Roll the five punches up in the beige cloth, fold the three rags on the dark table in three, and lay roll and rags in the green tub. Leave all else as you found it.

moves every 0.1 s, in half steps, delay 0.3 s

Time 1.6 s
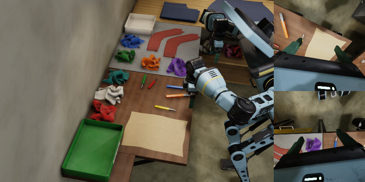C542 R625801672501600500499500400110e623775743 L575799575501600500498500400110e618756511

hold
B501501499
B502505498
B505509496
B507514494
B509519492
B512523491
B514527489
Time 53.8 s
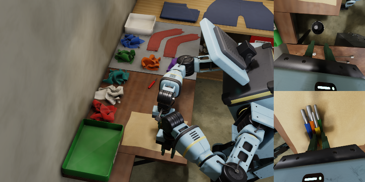C542 R542840561499600499402499520015e575788631 L541806490500600500593500463032e591767433

R498502501
R498504501
hold
R500502500
R500504500
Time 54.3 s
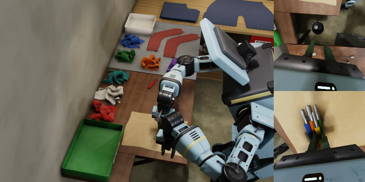C542 R541841561499600499402500520015e575788631 L541806490500600500593500463032e591767433

R500504500
R500504500
R500504500
R500504500
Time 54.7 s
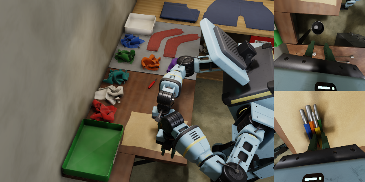C542 R541842561499600499402500520015e575788631 L541806490500600500593500463032e591767433

R500506500
R500500500
hold
hold
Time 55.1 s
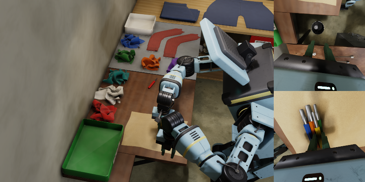C542 R541842561499600499402500520015e575789631 L541806490500600500593500463032e591767433

hold
hold
hold
R500500500500500500510
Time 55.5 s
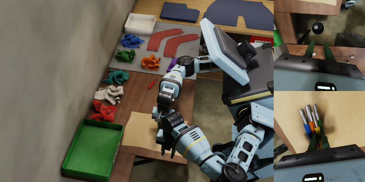C542 R541842561499600499402500520015e575789631 L541806490500600500593500463032e591767433

R500500500500502500506
hold
hold
hold
hold
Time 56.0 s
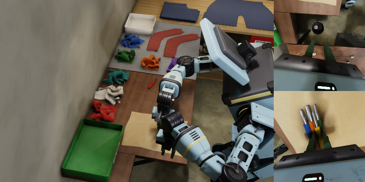C542 R541842561499600499402500521021e575789631 L541806490500600500593500463032e591767433

hold
R498482508
R498462520
R496452544
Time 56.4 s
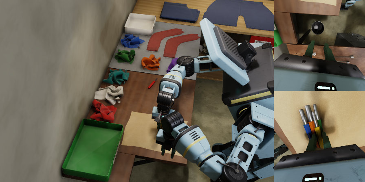C542 R541842561499600499402500521021e575789631 L541806490500600500593500463032e591767433

R493456567
R489462580500506500500
R489472585502510499503
R489480588502510499500
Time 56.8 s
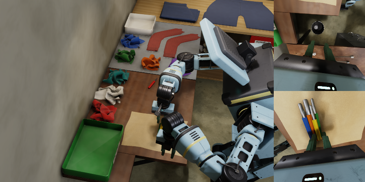C542 R540834568499600499402499521021e575785635 L541806490500600500593500463032e591767433

R490486589500510500500
R490490589500510500500
R490494589500510500504
R488496590500510500500
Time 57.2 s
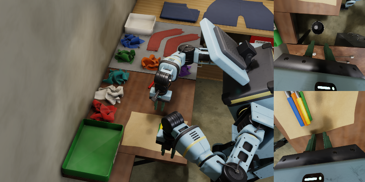C542 R538829586499600500404499527024e577782650 L541806490500600500593500463032e591767433

R488500590501510497503
R488504590501508497500
R488508590500508500500
R488512590501510502500
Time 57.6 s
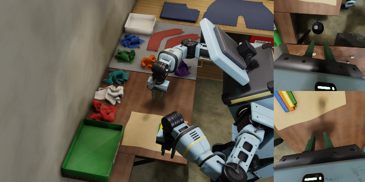C542 R536827606499600499406499534031e583782665 L541806490500600500593500463032e591767433

R490514589500510500503
R490520589500510500500
R489526588500510500500
R488534583500512500500
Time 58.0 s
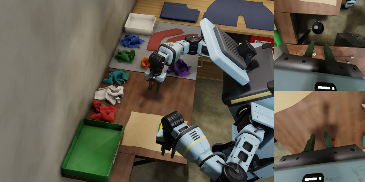C542 R533829625499600500409500541034e589783676 L541806490500600500593500463032e591767433

R490540578500512500500
R491548561
R495548542
R496542525
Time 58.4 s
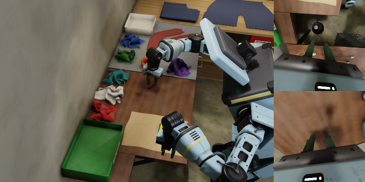C542 R530837646500600499413500549034e597786685 L541806490500600500593500463032e591767433

R498532513
R499520503
hold
hold
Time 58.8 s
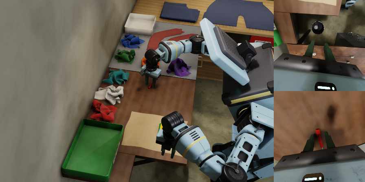C542 R530845652500600499413500549034e599789686 L541806490500600500593500463032e591767433

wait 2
R500498500500500500496
hold
R500498500500500500496
R500500500500500500496
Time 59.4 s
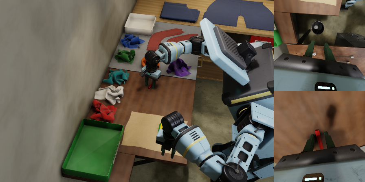C542 R530847652500600500413500549034e599790686 L541806490500600500593500463032e591767433

R500500500
R500500500500500500496
hold
R500500500500500500496
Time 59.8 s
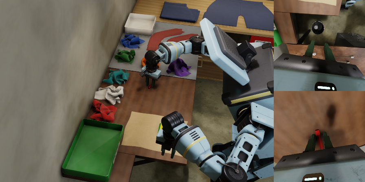C542 R530846652499600500413500549026e599790686 L541806490500600500593500463032e591767433

hold
R500500500500500500496
hold
R500500500500500500496
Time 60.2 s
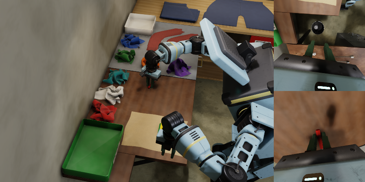C542 R530846652499600500413500549018e599790686 L541806490500600500593500463032e591767433

hold
R500500500500500500496
R500500500500500500505
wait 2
R501482495
R502460487
R504444467500496500500
R507442449502494499500
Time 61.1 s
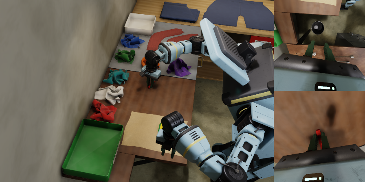C542 R530846652499600500413500549014e599790686 L541806490500600500593500463032e591767433

R510448434502492499500
R509458425500490500500
R511468420500490500500
R512472417500490500500
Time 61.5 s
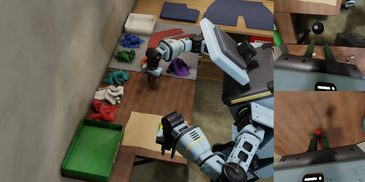C542 R531836646499600500412500547014e597786685 L541806490500600500593500463032e591767433

R512478417500490500500e468484461
R511482415499492498500
R512486414499492498500
R512488414500492500500
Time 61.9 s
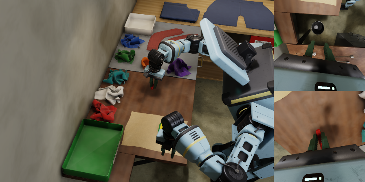C542 R533828629499600500409499541014e591783678 L541806490500600500593500463032e591767433

R513492416500492500500
R512494414500492500500
R512496414500492500500
R512498414500492500500
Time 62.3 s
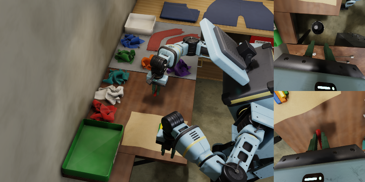C542 R536825608500600500406500534014e583781666 L541806490500600500593500463032e591767433

R511502415500492500500
R512504414500492500500
R512508414500492500500
R512510414500492500500
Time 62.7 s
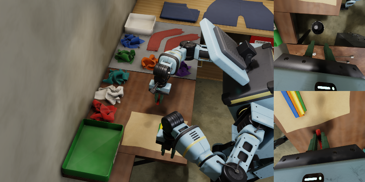C542 R538824592500600500404500529014e579780656 L541806490500600500593500463032e591767433

R511514415500492500500
R512520417500494500500
R511528420
R511532424
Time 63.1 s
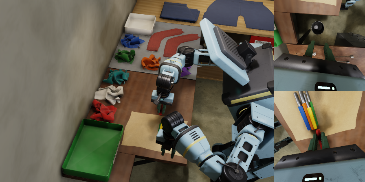C542 R541826571500600500403500523014e575781637 L541806490500600500593500463032e591767433

R509538437
R506540455
R503536473
R502530487
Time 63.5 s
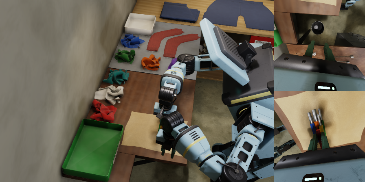C542 R544833554501600501402501521014e575784623 L541806490500600500593500463032e591767433

hold
R500504500
R500500500
hold
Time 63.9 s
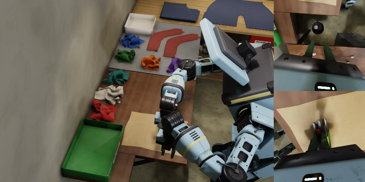C542 R544840549500600501402500521014e576786619 L541806490500600500593500463032e591767433

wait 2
R500502500
R500504500
R500506500
R500504500
